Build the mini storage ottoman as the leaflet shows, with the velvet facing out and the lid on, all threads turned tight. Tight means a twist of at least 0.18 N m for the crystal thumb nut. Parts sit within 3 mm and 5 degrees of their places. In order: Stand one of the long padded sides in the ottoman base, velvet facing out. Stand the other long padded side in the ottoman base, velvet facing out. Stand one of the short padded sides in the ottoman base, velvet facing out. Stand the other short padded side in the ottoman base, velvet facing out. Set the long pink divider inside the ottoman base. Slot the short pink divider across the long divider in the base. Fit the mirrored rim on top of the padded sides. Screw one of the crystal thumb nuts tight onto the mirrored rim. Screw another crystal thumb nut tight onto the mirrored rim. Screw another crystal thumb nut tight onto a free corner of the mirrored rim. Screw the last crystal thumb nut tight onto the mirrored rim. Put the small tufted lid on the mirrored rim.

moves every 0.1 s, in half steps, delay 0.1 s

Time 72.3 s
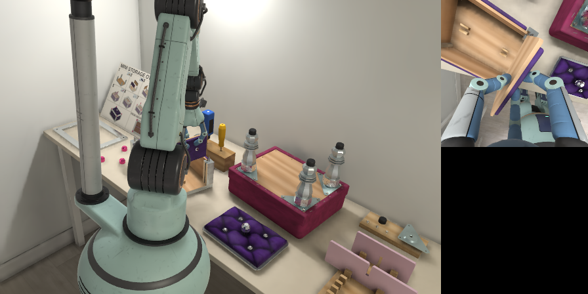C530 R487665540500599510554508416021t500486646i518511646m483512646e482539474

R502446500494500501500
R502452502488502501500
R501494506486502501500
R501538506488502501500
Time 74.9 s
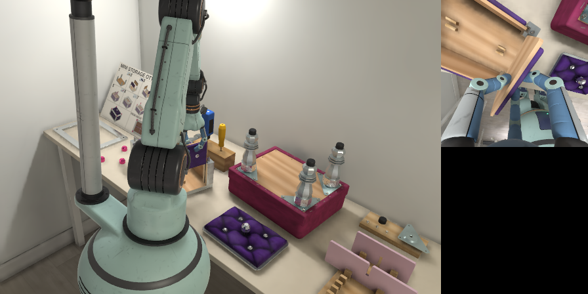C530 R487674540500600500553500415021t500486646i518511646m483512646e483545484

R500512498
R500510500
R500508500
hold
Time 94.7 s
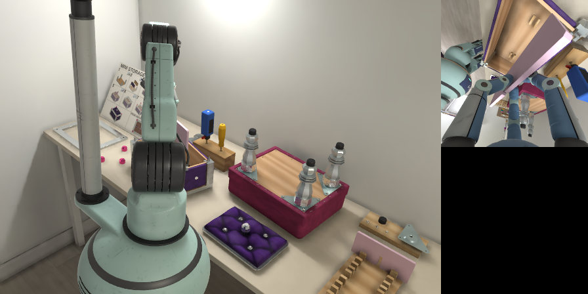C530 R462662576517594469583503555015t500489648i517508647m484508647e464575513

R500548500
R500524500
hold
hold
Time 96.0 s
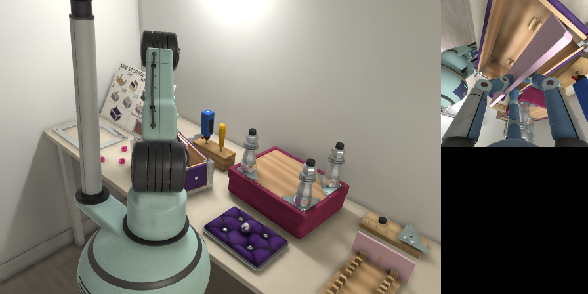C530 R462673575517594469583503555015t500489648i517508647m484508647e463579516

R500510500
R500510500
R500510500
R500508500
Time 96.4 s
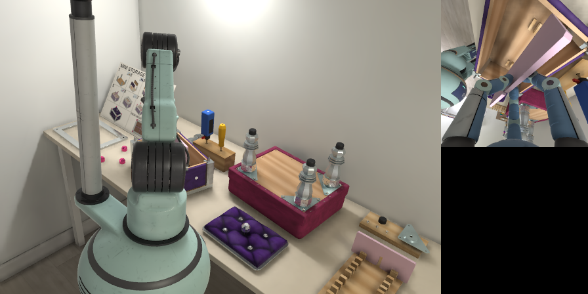C530 R462675575517594469583503555015t500489648i517508647m484508647e463580516

R500508498
R500510498
R500510500
R500506502
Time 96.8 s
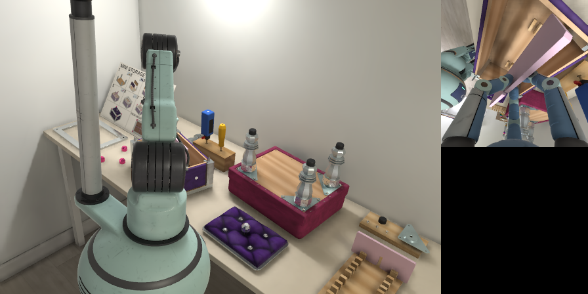C530 R462677575517594469583503555015t500489648i517508647m484508647e463581517

hold
R500500500
hold
hold
R500514500
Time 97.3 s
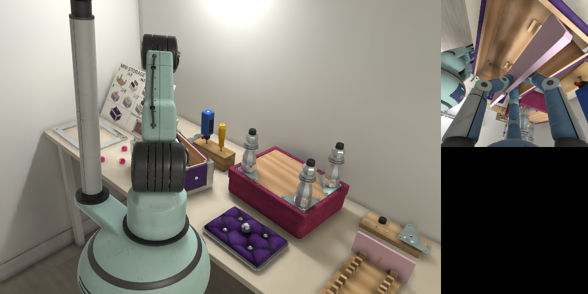C530 R462678575517594469583503555015t500489648i517508647m484508647e463582517

R498534500
R498552500
R500562500
R500560500502500498500
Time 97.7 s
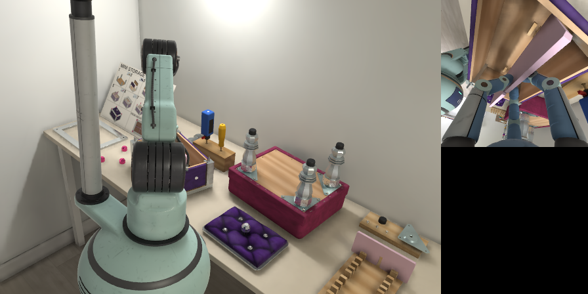C530 R461688575517594469583503555015t500489648i517508647m484508647e463587519

R500554500
R500542500
R500528500
R500522500
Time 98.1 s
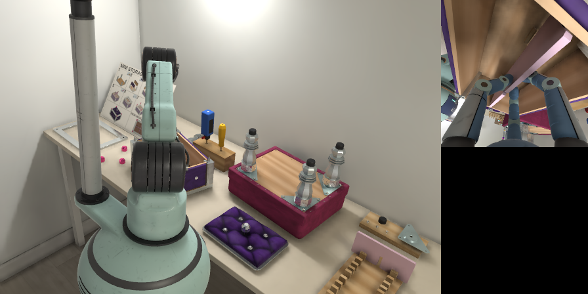C530 R461698575518594470583502555015t500489648i517508647m484508647e462593521

R500520500
R500514500
hold
hold
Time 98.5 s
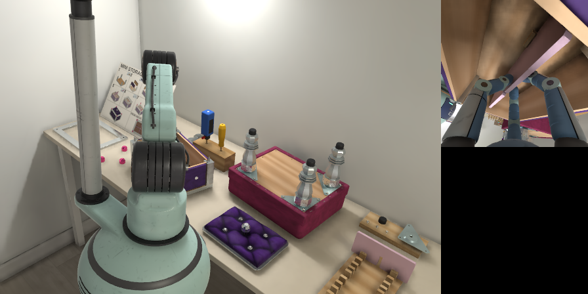C530 R461701575518594470583502555015t500489648i517508647m484508647e462595522

Rt500505498i500501500m500502500
Rt500502499m500501500
R500498500t500499500i500499500m500499500
R500496500t500497500i502499500m498499500
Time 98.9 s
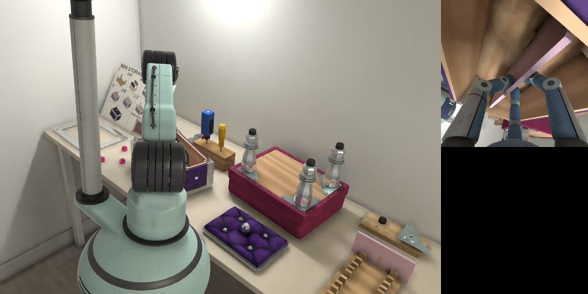C530 R461701575518594470583502555017t500489648i517510647m484510647e462594522

R500492500t500496500i504500500m496500500
R500476500t500485499i510505500m489505500
R500454498t500483499i511507500m489506500
R507434493t500489499i506504500m495504500
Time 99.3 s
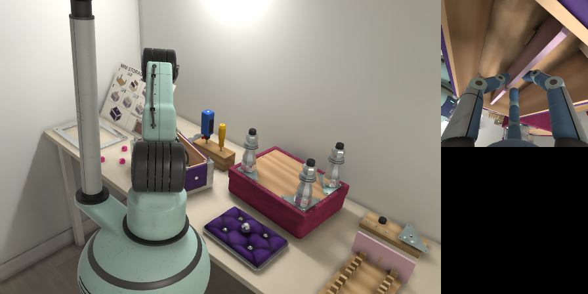C530 R462695575518594470583502555038t500475647i525513647m476513647e462591521

R516426481500500502500i500501500m500501500
R531438463502498502500
R547458444502498502500
R562472427502498502500
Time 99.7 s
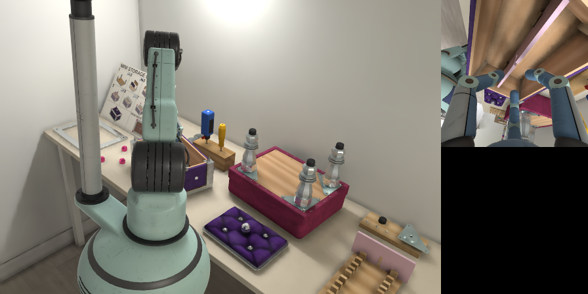C530 R468682567517594472583502556041t500471647i525515647m475514647e467574513

R574478414502496504500
R582478407504496504500
R586478405504498504500
R586480407504498504500
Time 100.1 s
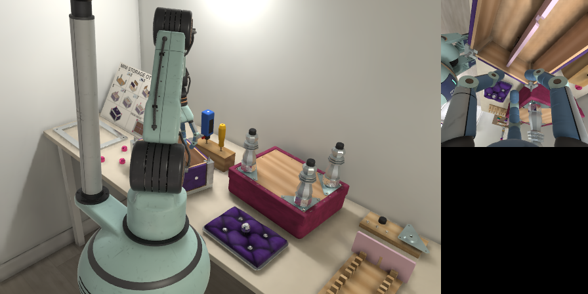C530 R485677547514596475581503558041t500471647i525514647m475514647e477557500

R590480407504496502500
R592478408504496502500
R592478410502496504500
R594478412502496504500
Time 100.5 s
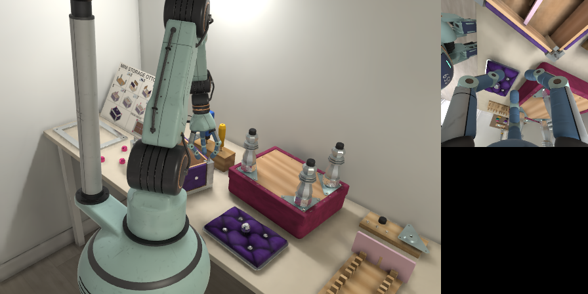C530 R505673527512597479579503561041t500471647i525514647m475514647e487545484

R596478412504496502500
R596478416504496502500
R597478418504496502500
R599478420504498502500
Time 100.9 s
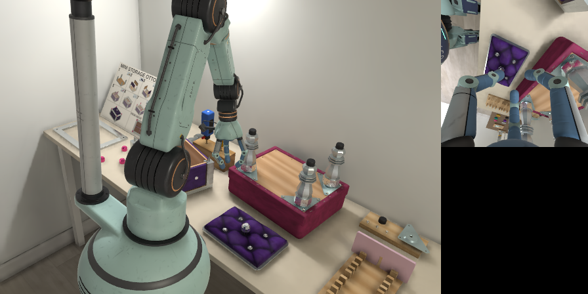C530 R527668508509598484577503563041t500471647i525514647m475514647e495539469

R601480422504498502500
R603478423502496502500
R605478425502496502500
R609478427504496502500
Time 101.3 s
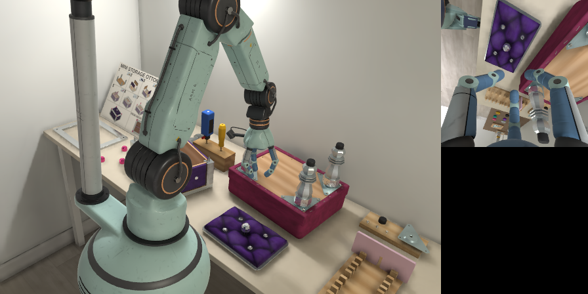C530 R549663490507599488576503565041t500471647i525514647m475514647e500537459

R610480429504496502500
R612482431504496502500
R616484438504496502500
R617496444504496502500
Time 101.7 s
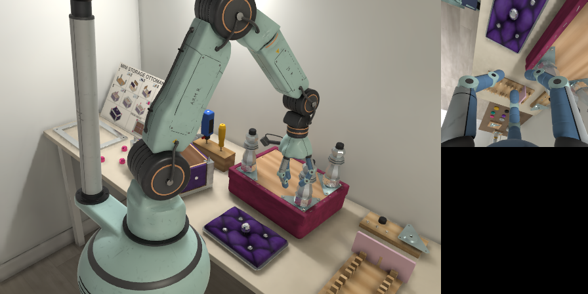C530 R573659475504600492574502568041t500471647i525514647m475514647e510539453

R621512450504496500500
R620534462504498500500
R619550474504498502500
R618558484504496502500
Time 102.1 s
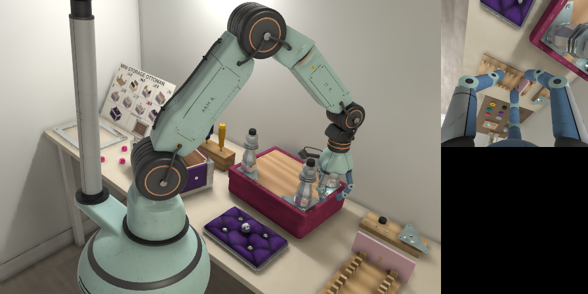C530 R598665466502600496572502569041t500471647i525514647m475514647e530550452

R619560490504496500500
R617560496504498500500
R610558501504498500500
R594554504
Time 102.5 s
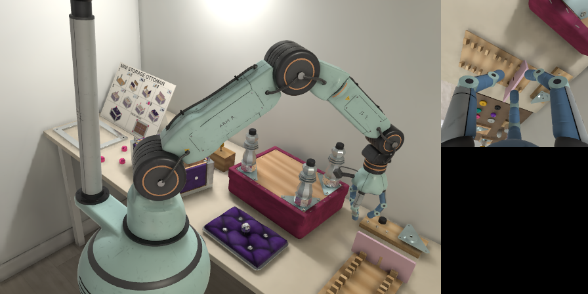C530 R623678464499600499570501571041t500471647i525514647m475514647e550570452

R574552504502498498500
R546548504
R522542504
R508526503
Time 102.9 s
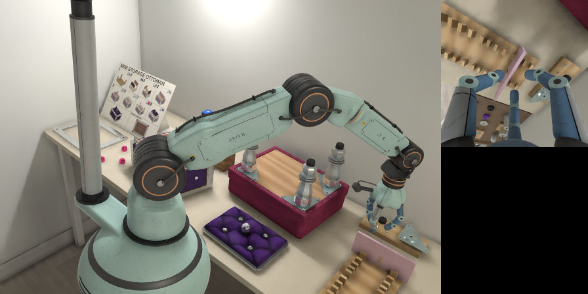C530 R634688464500600500570501572041t500471647i525514647m475514647e558585452

R502510502
hold
hold
R500518502502500500500
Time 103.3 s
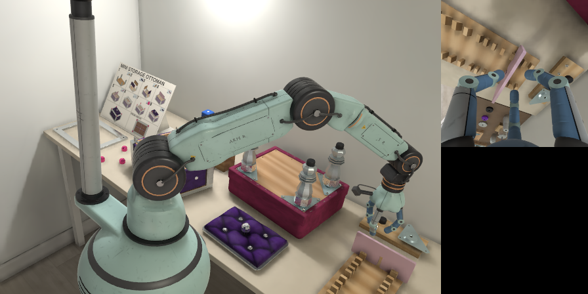C530 R635689464500600500570500572041t500471647i525514647m475514647e558586452

R500538502
R500552502
R500554502
R496546500
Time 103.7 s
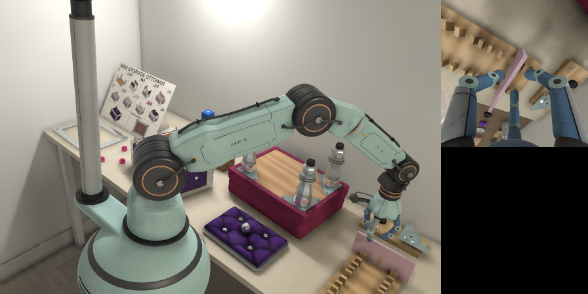C530 R634699465500600500570500572041t500471647i525514647m475514647e561592453

R496534498
R496518498
hold
hold
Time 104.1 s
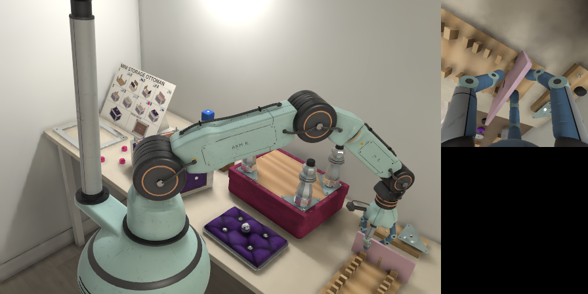C530 R634704464500600500570500572041t500471647i525514647m475514647e561594453

hold
Rt500510500i492495500m508496500
Rt500514502
Rt500515500
Rt500514498i497498499
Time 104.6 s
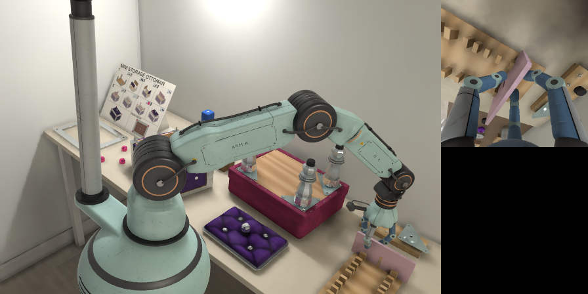C530 R634704464500600500570500572025t500482648i519511647m481511647e561594453

hold
Rt500508498m501499500
Rt500511496i498498499m501497499
Rt500513495i498497499m502496499
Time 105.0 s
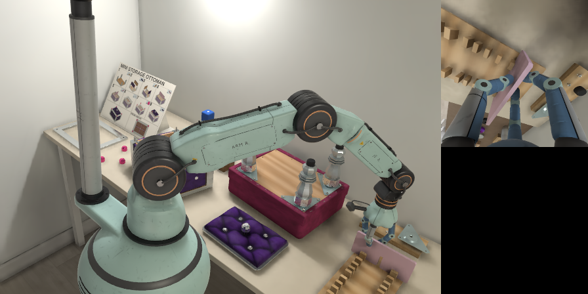C530 R634704464500600500570500572017t500491647i517511647m483511647e561594453

Rt500514493i497494499m502494498
Rt500514491i497492498m502491497
Rt500514490i497489497m502488496
Ri496486496m503485496
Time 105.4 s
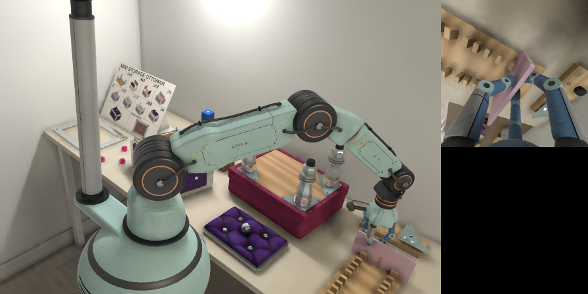C530 R634704464500600500570500572016t500494646i517512647m483513647e561594453

R500496498
R500476498
R500450500
R500420500
